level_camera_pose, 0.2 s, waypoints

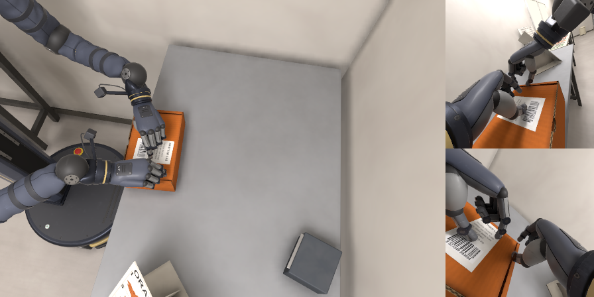R -169 829 290, 43 90 4, 90 -43 9, 15, tips 15 26 124, 15 69 126, 6 43 74, -10 40 66, -21 39 59. L -201 828 367, 3 83 -55, -44 51 74, 16, tips 12 -25 124, 15 -69 126, 6 -44 74, -10 -40 66, -22 -39 60. Base. Camera 1732, 2 91 41, 100 -2 0
R458707323543590504590457509015t500500500i500500500m500500500r500500500l500500500 L450707342503583445456551574016t500500500i500500500m500500500r500500500l500500500 B500500500

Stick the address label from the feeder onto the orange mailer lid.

R457710322542591504590457509036t501479501r500500499 L443708337502584445456550575025t505509501i499500500m501500500 B499500500
